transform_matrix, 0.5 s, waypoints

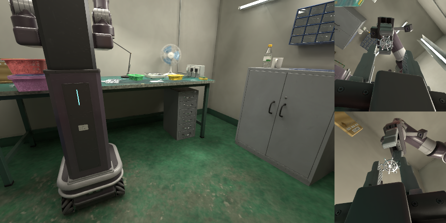R 438 -18 1092, 6 100 -2, -79 6 61, 34. L 441 49 1100, 8 -100 -1, 52 3 85, 50. Base. Camera -1108 -65 963, 84 -43 -32, -45 -89 2
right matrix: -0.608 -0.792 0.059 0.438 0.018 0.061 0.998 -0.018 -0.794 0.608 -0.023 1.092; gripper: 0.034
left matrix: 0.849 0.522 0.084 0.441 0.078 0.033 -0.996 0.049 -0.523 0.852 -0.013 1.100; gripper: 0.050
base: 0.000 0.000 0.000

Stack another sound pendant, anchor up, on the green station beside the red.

right matrix: -0.511 -0.860 -0.002 0.441 -0.002 -0.001 1.000 -0.009 -0.860 0.511 -0.001 1.100; gripper: 0.028
left matrix: 0.857 0.515 0.006 0.438 0.003 0.006 -1.000 0.029 -0.515 0.857 0.003 1.101
